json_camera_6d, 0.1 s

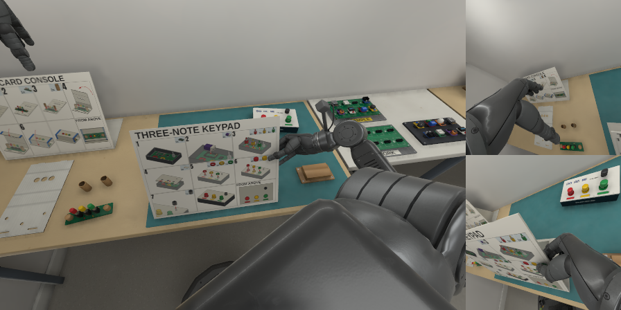R 119 4 613, -83 55 12, -12 -38 92, 0, tips 16 38 124, 22 51 124, 5 51 125, -12 51 122, -27 51 109. L -400 -201 376, -1 61 80, 57 65 -49, 96, tips 15 12 123, 21 -106 124, 4 -106 125, -13 -107 122, -28 -104 102. Base. Head -35 52. Camera 644, 0 -61 -79
{"right": {"position": [0.119, 0.004, 0.613], "rotation": [-0.551, -0.743, -0.380, -0.123, -0.378, 0.918], "gripper": 0.000, "thumb": [0.016, 0.038, 0.124], "index": [0.022, 0.051, 0.124], "middle": [0.005, 0.051, 0.125], "ring": [-0.012, 0.051, 0.122], "little": [-0.027, 0.051, 0.109]}, "left": {"position": [-0.400, -0.201, 0.376], "rotation": [0.818, -0.454, 0.353, 0.575, 0.653, -0.493], "gripper": 0.096, "thumb": [0.015, 0.012, 0.123], "index": [0.021, -0.106, 0.124], "middle": [0.004, -0.106, 0.125], "ring": [-0.013, -0.107, 0.122], "little": [-0.028, -0.104, 0.102]}, "base": [0.000, 0.000, 0.000], "head": [-0.612, 0.912]}

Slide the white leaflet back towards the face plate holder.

{"right": {"position": [0.130, 0.003, 0.615], "rotation": [-0.552, -0.743, -0.378, -0.123, -0.376, 0.919], "gripper": 0.000, "thumb": [0.017, 0.054, 0.117], "index": [0.021, 0.043, 0.121], "middle": [0.005, 0.048, 0.123], "ring": [-0.012, 0.047, 0.120], "little": [-0.027, 0.051, 0.109]}, "left": {"position": [-0.400, -0.201, 0.377], "rotation": [0.818, -0.453, 0.354, 0.575, 0.653, -0.494], "gripper": 0.096, "thumb": [0.015, 0.012, 0.123], "index": [0.021, -0.106, 0.124], "middle": [0.004, -0.106, 0.125], "ring": [-0.013, -0.107, 0.122], "little": [-0.028, -0.104, 0.102]}, "base": [0.000, 0.000, 0.000], "head": [-0.612, 0.912]}
